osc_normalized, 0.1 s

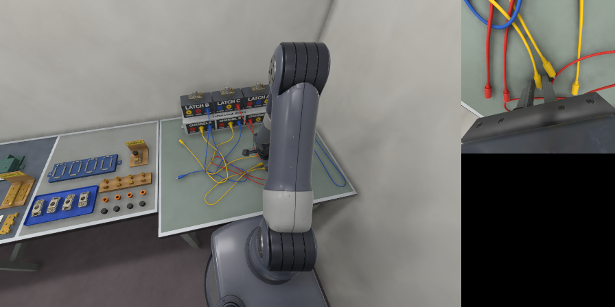R 408 -120 14, 0 -20 -98, 100 3 0, 19. Base. Camera 12 139 753, 56 -12 -82, -20 -98 0

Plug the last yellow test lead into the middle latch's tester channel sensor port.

[-0.003, -0.001, -0.006, 0.000, 0.000, 0.000, 0.65, 0.000, 0.000, 0.000]
